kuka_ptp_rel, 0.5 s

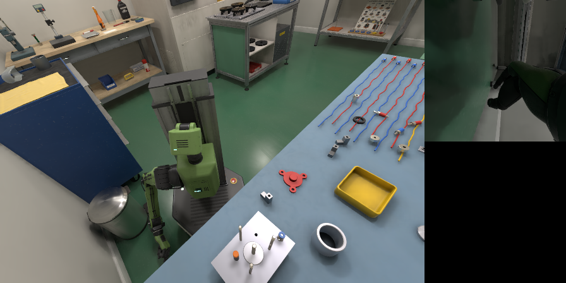R joints -42 34 90 23 -33, 291 -350 89, 73 -36 -58, 53 84 16, 17, tips 15 25 125, 15 70 126, 7 44 74, -10 40 66. Torso joints 92. Base. Camera 578 110 1351, -70 -2 -72, 10 99 -13

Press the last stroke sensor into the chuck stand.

PTP_REL {A1 0.00, A2 -0.07, A3 0.04, A4 -0.05, A5 -0.06}
GRIP(17.3)
SET_base({forward -0.1, left 0.0, turn_left 16.36})
